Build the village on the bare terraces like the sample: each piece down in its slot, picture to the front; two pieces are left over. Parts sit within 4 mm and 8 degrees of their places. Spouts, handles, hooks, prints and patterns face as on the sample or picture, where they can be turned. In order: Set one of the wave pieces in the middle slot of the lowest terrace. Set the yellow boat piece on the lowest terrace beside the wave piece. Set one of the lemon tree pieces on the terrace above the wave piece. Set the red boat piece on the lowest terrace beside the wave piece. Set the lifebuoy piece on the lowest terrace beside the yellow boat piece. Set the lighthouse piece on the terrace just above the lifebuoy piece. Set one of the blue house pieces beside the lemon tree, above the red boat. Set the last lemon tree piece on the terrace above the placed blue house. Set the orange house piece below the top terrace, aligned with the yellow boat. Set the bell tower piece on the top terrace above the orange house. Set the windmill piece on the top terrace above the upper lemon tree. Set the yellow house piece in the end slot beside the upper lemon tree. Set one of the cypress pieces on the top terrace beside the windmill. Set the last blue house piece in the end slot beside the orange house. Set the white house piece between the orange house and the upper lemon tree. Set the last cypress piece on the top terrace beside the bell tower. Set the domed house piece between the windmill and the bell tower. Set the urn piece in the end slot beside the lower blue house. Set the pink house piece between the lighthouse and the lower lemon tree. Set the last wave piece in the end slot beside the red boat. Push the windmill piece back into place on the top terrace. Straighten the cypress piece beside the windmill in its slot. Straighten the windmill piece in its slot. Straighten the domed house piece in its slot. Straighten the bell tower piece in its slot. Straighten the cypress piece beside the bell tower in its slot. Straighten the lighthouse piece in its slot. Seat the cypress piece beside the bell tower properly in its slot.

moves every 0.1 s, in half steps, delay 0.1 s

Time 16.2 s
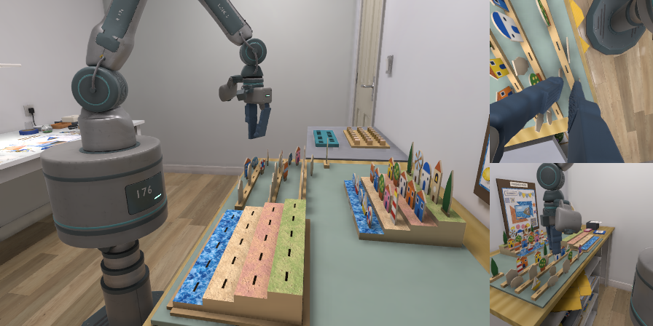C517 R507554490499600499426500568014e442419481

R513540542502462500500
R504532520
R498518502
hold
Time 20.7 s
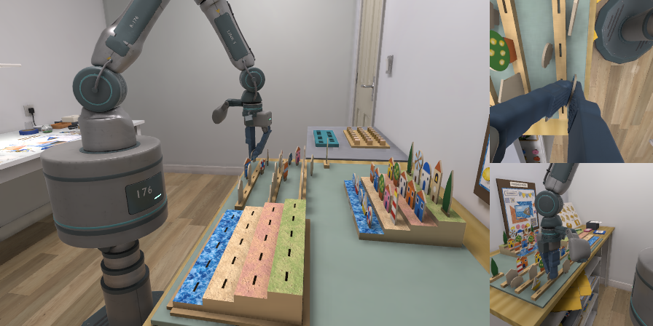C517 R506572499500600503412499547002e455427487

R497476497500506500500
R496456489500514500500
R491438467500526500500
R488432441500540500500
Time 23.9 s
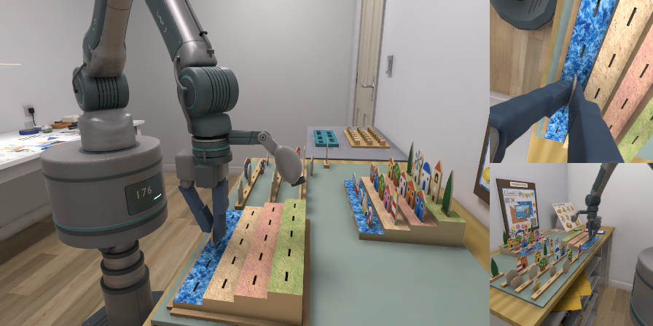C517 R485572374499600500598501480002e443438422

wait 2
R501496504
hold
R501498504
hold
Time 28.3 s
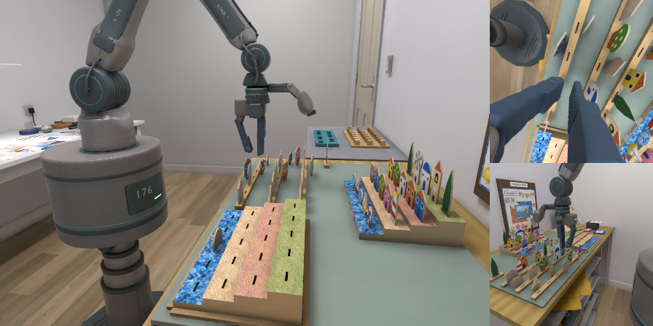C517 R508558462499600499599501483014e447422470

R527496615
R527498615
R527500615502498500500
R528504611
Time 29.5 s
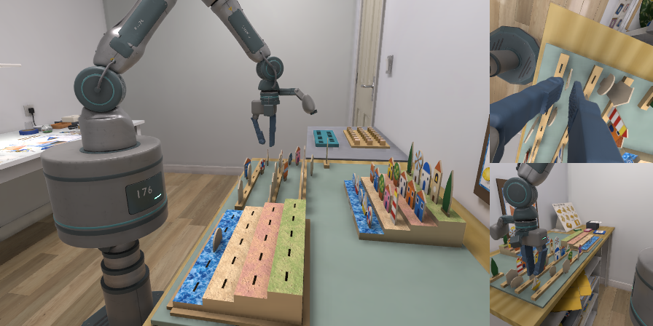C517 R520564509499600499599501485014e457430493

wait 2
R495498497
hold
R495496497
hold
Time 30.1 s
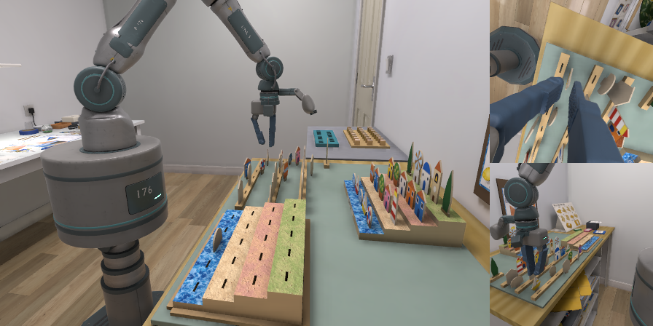C517 R520564508499600500599501485014e457430493

hold
R498510498
R497522497500502498500
R497536497
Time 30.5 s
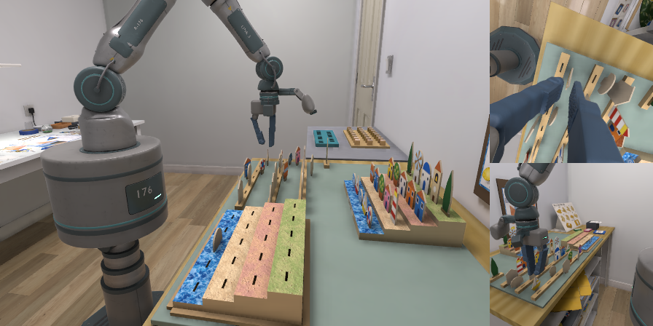C517 R519565508499600500599501485014e458430492

R498540498
R496542501
R494540501
R492528500
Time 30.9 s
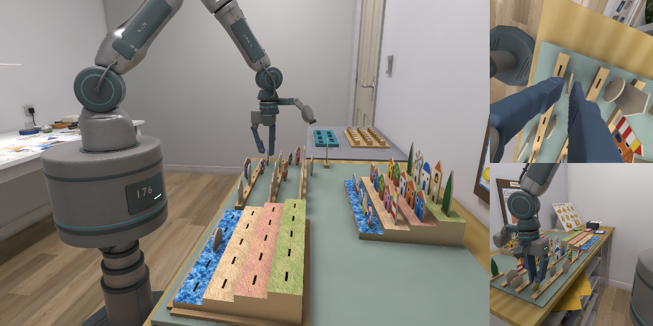C517 R519573508499600499599501484014e462434494

R494514499
hold
hold
R498498500500502500486
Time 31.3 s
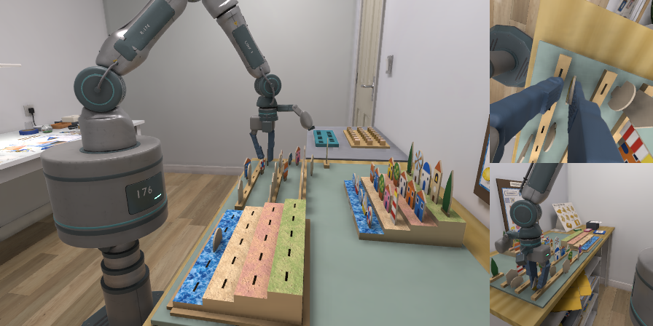C517 R519577508500600499599500484014e464436494

hold
R496498499500500500500
hold
R498494498
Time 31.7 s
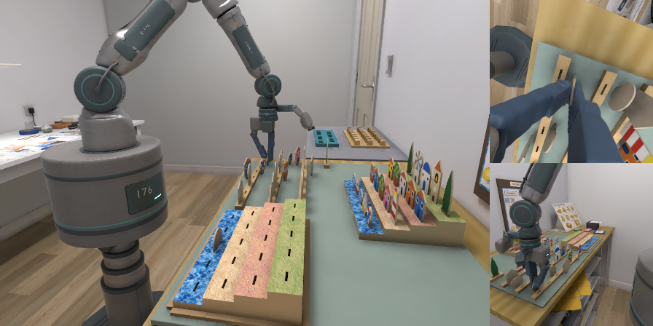C517 R519578508499600499599500483002e464436494

R498486500
R498478500
R498468498
R498464498
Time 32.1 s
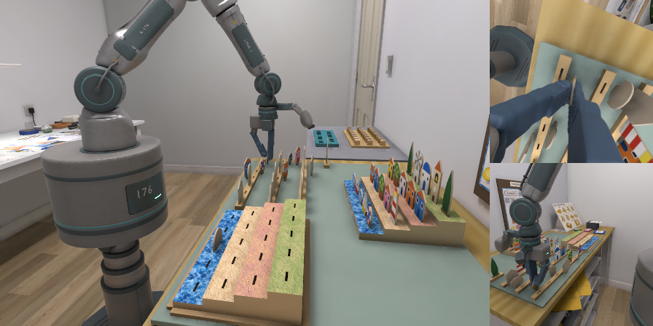C517 R518576508499600499599500483002e463435494

R498474498
R498488500
hold
hold
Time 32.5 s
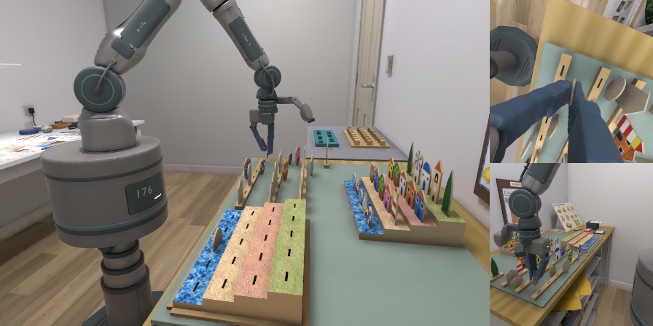C517 R518571508499600499599500483002e460433493

R497476495
R496454489
R489434466
R483432440
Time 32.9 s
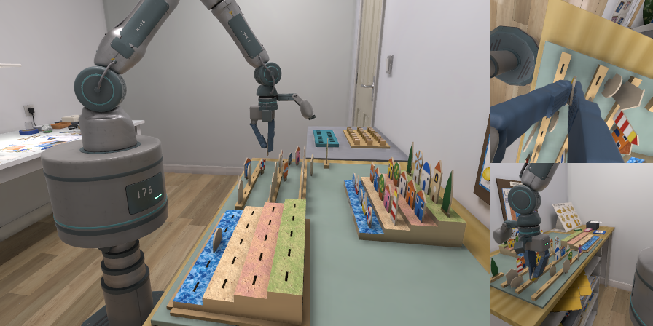C517 R518567507500600499599500483002e458431492

R475444411
R474464395
R470484388
R470492388498502500500
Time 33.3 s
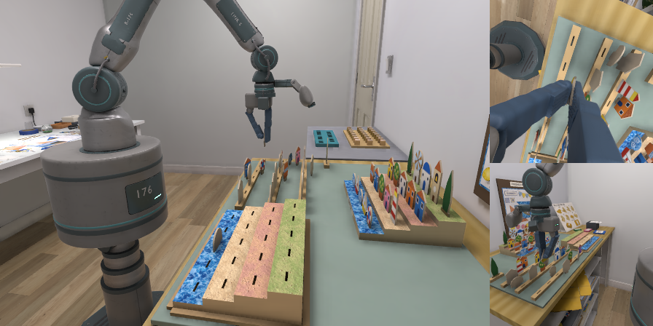C517 R515556491500600500599500484002e449423483

R470496386
R469498384
R469498384
R469498384
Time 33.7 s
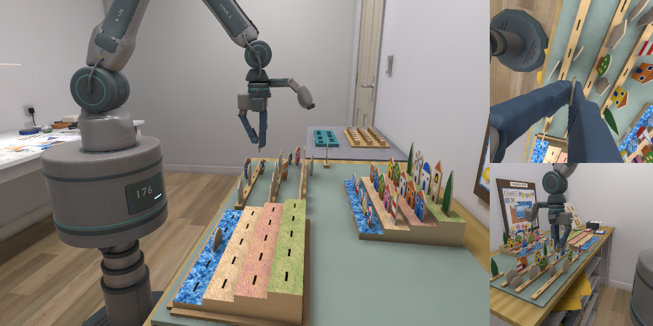C517 R509555469500600500598500483002e445421473

R470498386498502500500
R470498386
R469498384
R469498384
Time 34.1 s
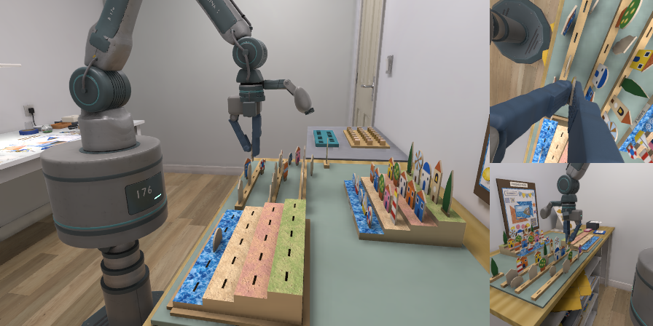C517 R504555446500600501598500482002e442420463

R469498384
R472498385
R472498385498502500500
R472500385
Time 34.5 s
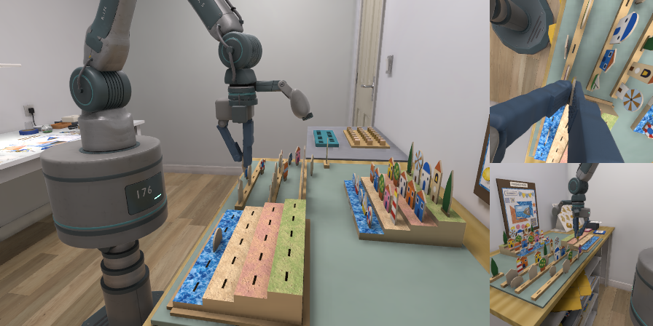C517 R498555422500600501598500482002e440421453

R469498384
R470498386
R470498386
R472498385
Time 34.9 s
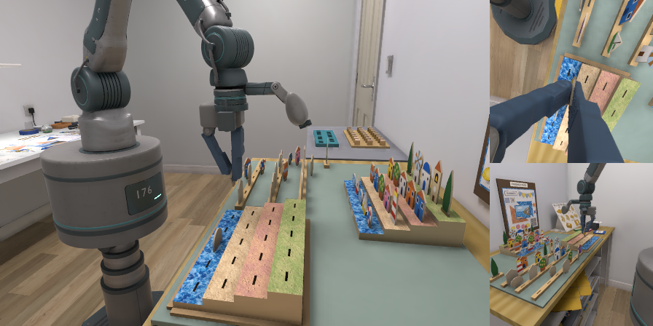C517 R492555399500600501598500481002e439424442

R472502385498502500500
R472506387
R473522393
R476538405
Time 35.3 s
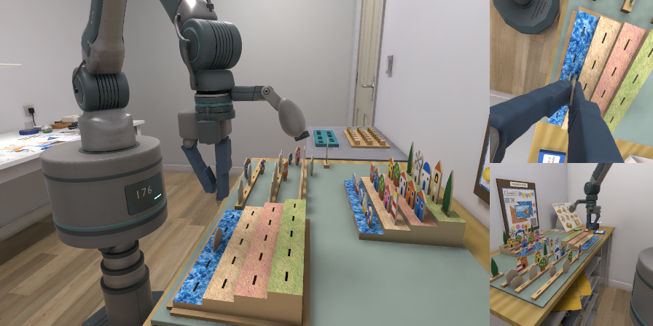C517 R487556376500600501598500480002e438430429

R482558432
R489566459
R494556483
R497538497
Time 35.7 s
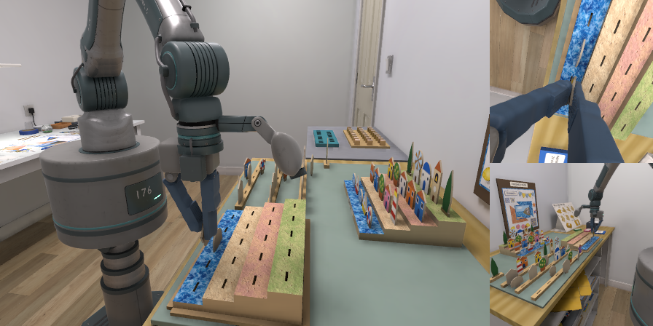C517 R483566360500600501598501480002e440440418

R498518502
hold
hold
hold
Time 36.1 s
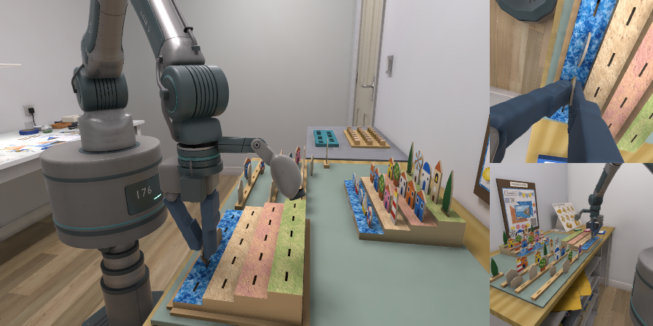C517 R483572360500600501598500480002e441442415

hold
hold
R501496506
hold
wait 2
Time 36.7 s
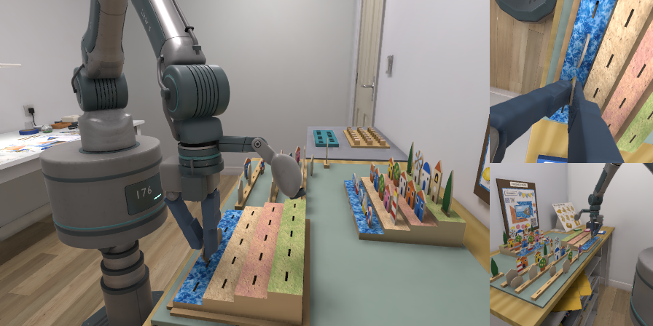C517 R483572360500600501598500480002e441442416

R500502502
R500506502
R500512502
R500514502
R498516502
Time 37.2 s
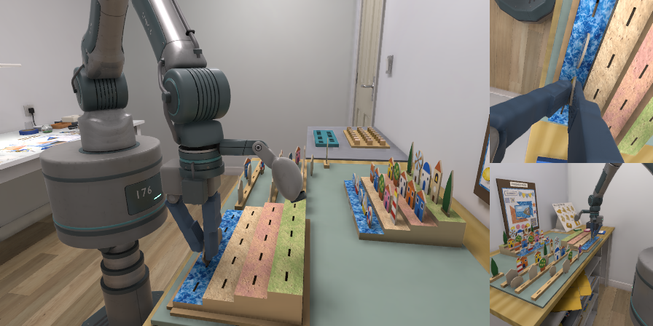C517 R483573360500600501598500480002e442443415

R498514502
R498508502
hold
hold
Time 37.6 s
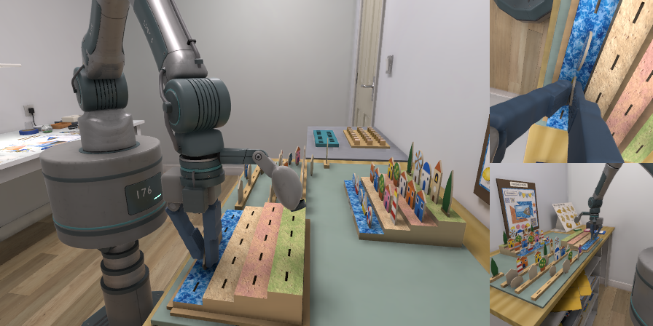C517 R483576360500600500598500480002e443445414

R498500502500500500510
R498500502500500500508
hold
hold
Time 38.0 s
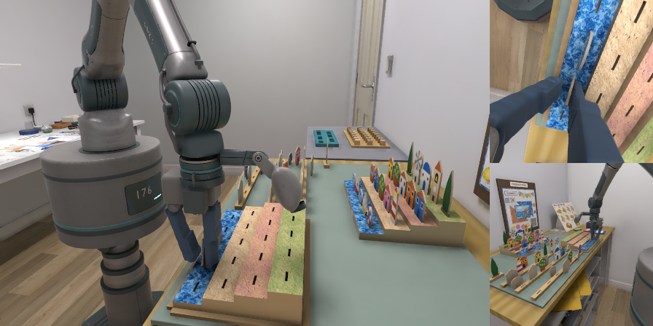C517 R483577360500600501598500480016e443445414

R502488502
R506472501
R508446500
R505418503
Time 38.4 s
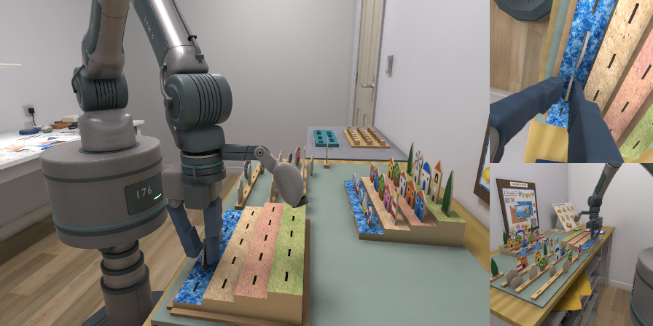C517 R484574360500600501598500480014e443444414

R505410522
R510426555
R516454586
R520474604
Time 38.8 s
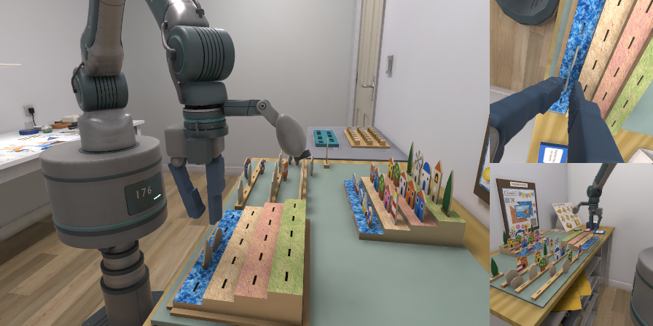C517 R486558366500600500598500480014e439435422

R521486610
R522492612
R522494612
R522496612
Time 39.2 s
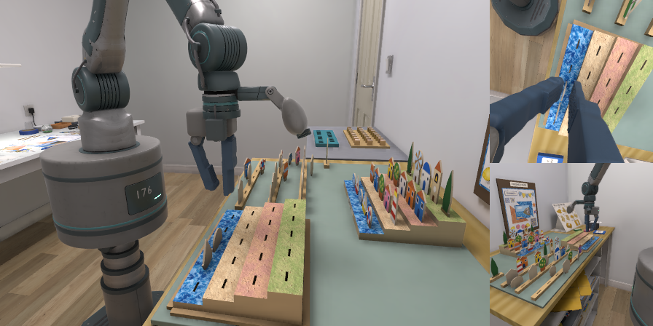C517 R490556388500600500598500480014e439428435

R522496612
R522494612
R520494612
R520494612
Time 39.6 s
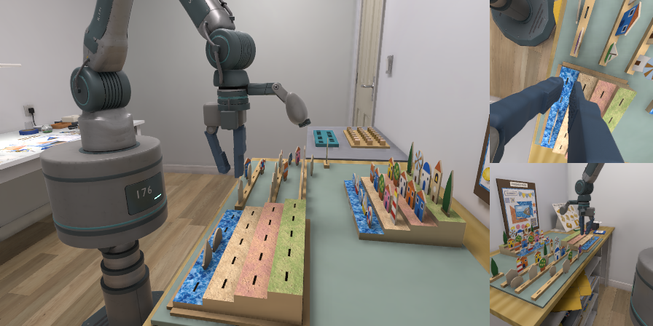C517 R494555411499600499598500480014e440423446

R522494612
R521496610
R521498610
R521500610
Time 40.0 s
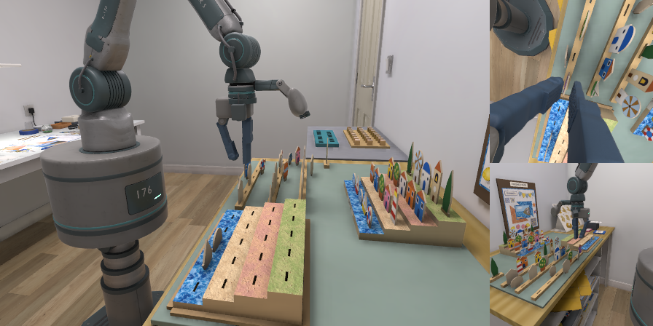C517 R498555433499600499598500480014e440420457

R520506602
R516514586
R511522559
R507526531
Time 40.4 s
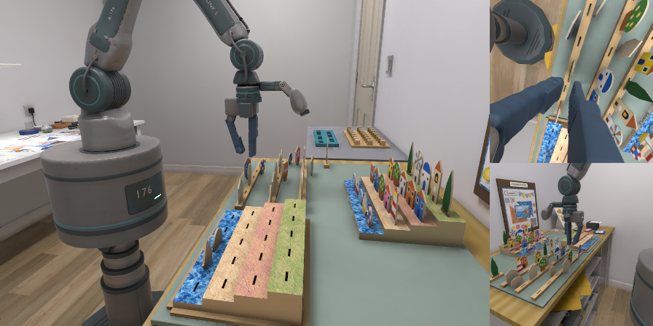C517 R502557452499600499598501480014e442420466

R500520510
R498508502
hold
hold
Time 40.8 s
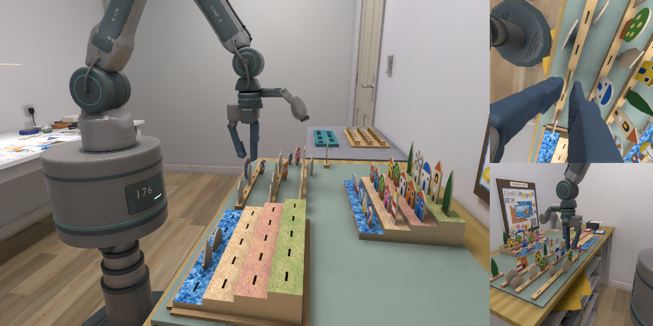C517 R503561455499600500598501480014e445421467

hold
hold
R498498498
R497500497
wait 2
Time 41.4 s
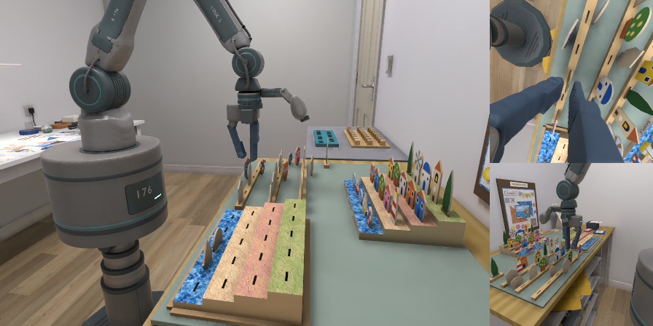C517 R503561455499600500598501480014e446421466

hold
R498508498
R498522498
R498536498
R498542500
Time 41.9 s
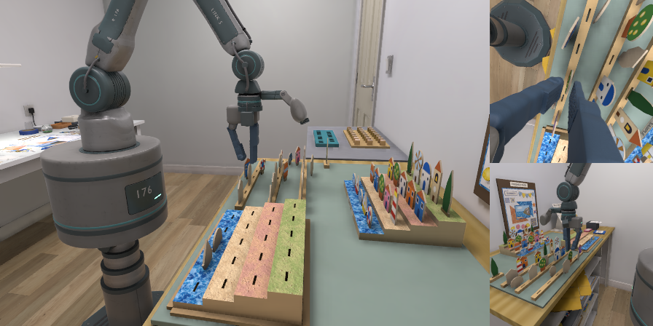C517 R503563454499600500598501480014e447423466

R496546501
R494542501
R494528499
R492514500
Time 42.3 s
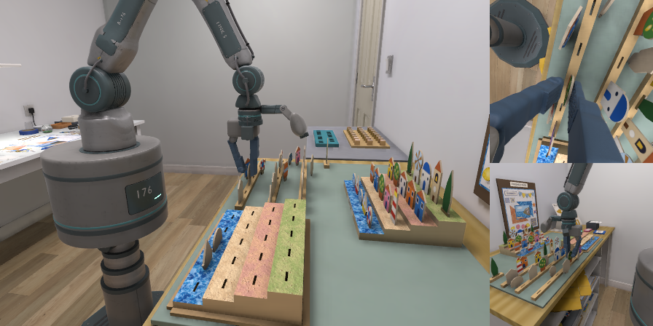C517 R502572454499600500598501480014e454427465

hold
R496500501
hold
R500498500500500500486
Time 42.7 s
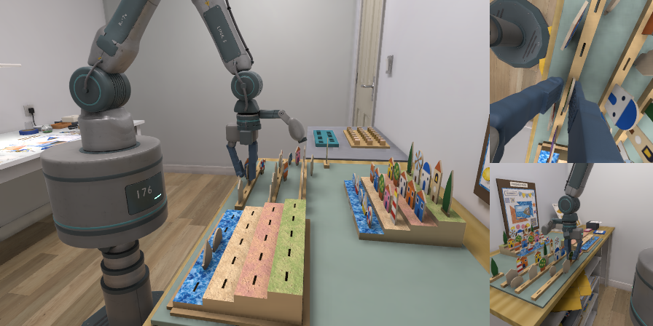C517 R502575454499600500598501480014e455428464

hold
hold
hold
hold
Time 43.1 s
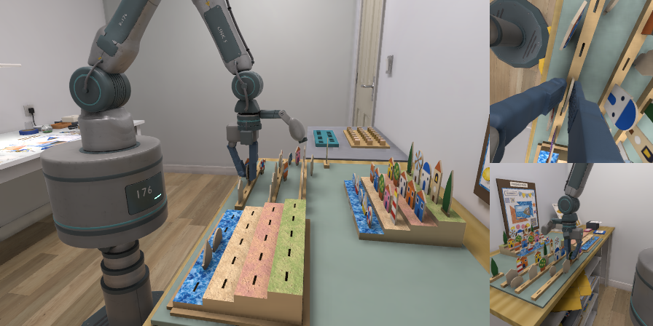C517 R502575454499600500598501480002e455428464

hold
R498492500
R498482500
R498472500
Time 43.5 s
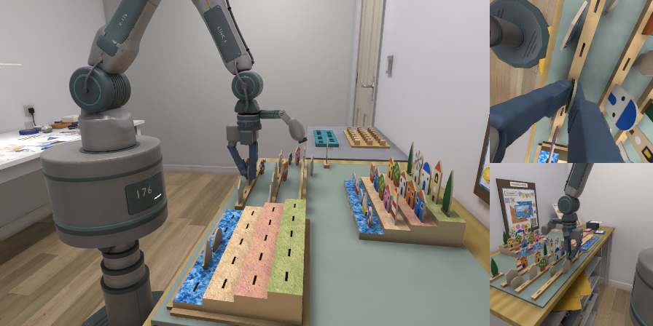C517 R502574454499600500598501480002e455428464

R498464500
R498468498
hold
R498494500
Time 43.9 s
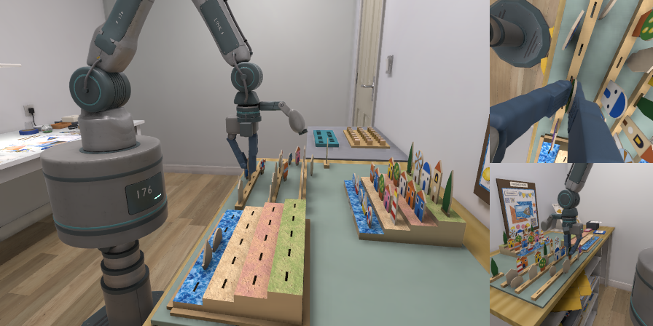C517 R502568455500600500598500480002e451425465

hold
hold
hold
R496480493
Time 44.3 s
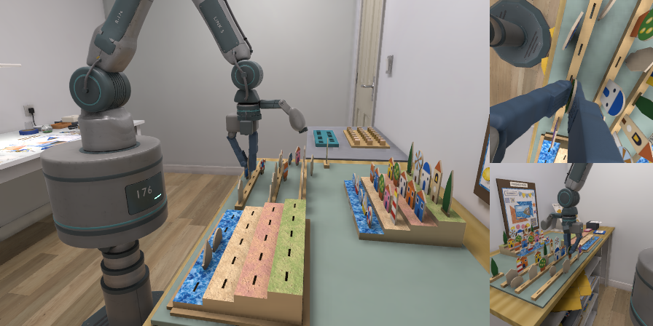C517 R502568455499600500598501480002e450425465

R496462482
R495450456
R493452428
R494462403
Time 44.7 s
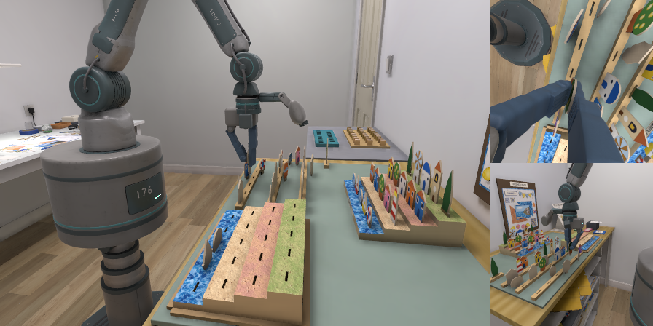C517 R501562451499600500598501480002e446422464

R491476391
R490488388
R488492388
R489492390
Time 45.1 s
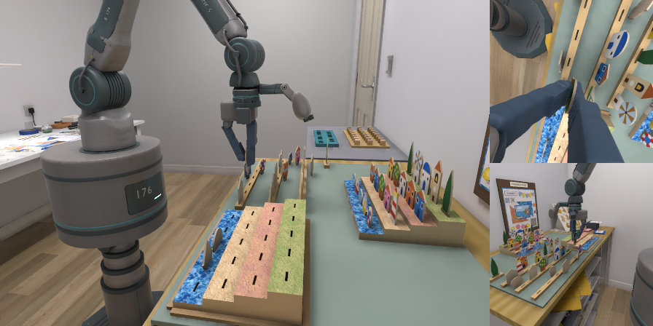C517 R500557430500600501598501480002e443422456

R491492389
R491494389
R492494387
R491494389
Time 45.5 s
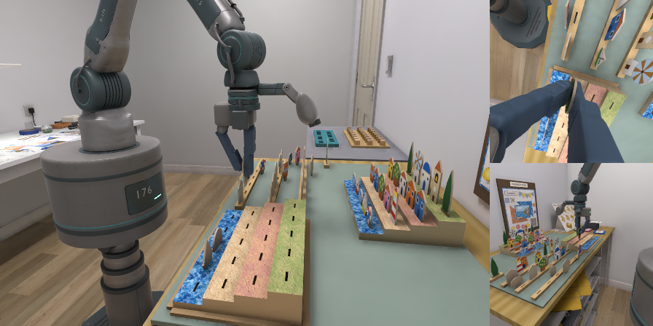C517 R499556407499600501598501480002e443425445

R491496389
R492504393
R492516397
R493532420
